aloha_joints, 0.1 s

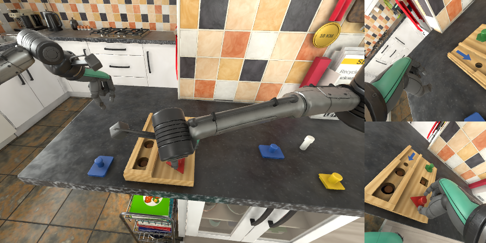R joints 104 29 -99 126 58 -97 113, 407 -22 63, 0 0 -100, 97 -26 0, 21, tips 16 22 124, 15 73 126, 7 44 72, -10 40 65, -22 39 59. L joints 83 51 -62 94 69 -72 20, 600 204 136, 1 1 -100, -94 34 -1, 17, tips 15 -24 124, 15 -69 125, 7 -43 74, -10 -41 66, -21 -39 59. Torso joints 253. Base. Camera 140 -8 416, 77 -7 -64, -9 -100 1
[1.441, 0.890, -1.081, 1.648, 1.204, -1.265, 0.354, 0.18, 0.015, -0.024, 0.124, 0.015, -0.069, 0.125, 0.007, -0.043, 0.074, -0.010, -0.041, 0.066, -0.021, -0.039, 0.059, 1.816, 0.498, -1.722, 2.206, 1.011, -1.691, 1.964, 0.22, 0.016, 0.022, 0.124, 0.015, 0.073, 0.126, 0.007, 0.044, 0.072, -0.010, 0.040, 0.065, -0.022, 0.039, 0.059, 0.253, 0.000, 0.000, 0.000]

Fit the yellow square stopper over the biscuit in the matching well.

[1.440, 0.888, -1.082, 1.645, 1.204, -1.264, 0.353, 0.18, 0.015, -0.024, 0.124, 0.016, -0.069, 0.125, 0.007, -0.043, 0.074, -0.010, -0.041, 0.066, -0.021, -0.039, 0.059, 1.829, 0.501, -1.697, 2.206, 1.037, -1.705, 1.950, 0.19, 0.015, 0.024, 0.124, 0.015, 0.071, 0.126, 0.006, 0.043, 0.074, -0.010, 0.041, 0.066, -0.021, 0.039, 0.059, 0.253, 0.000, 0.000, 0.000]
